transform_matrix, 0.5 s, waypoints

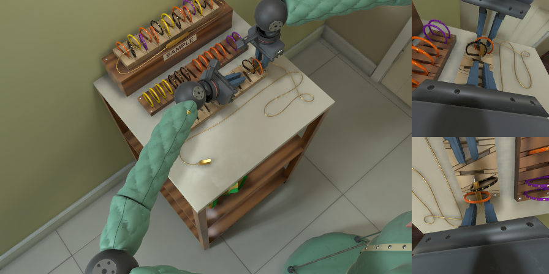R 760 -166 41, 0 0 -100, 100 -5 0, 18. L 765 -73 37, -5 -90 -43, -100 5 0, 10. Camera 337 422 1017, 32 -26 -91, -67 -74 -2
right matrix: 0.050 0.999 0.002 0.760 0.999 -0.050 0.002 -0.166 0.002 0.002 -1.000 0.041; gripper: 0.018
left matrix: -0.026 -0.999 -0.047 0.765 -0.428 0.054 -0.902 -0.073 0.904 -0.003 -0.428 0.037; gripper: 0.010

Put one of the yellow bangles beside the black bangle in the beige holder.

right matrix: 0.239 0.971 -0.031 0.790 0.971 -0.240 -0.019 -0.161 -0.026 -0.025 -0.999 0.084; gripper: 0.011
left matrix: -0.026 -0.999 -0.047 0.765 -0.426 0.054 -0.903 -0.072 0.904 -0.004 -0.427 0.038
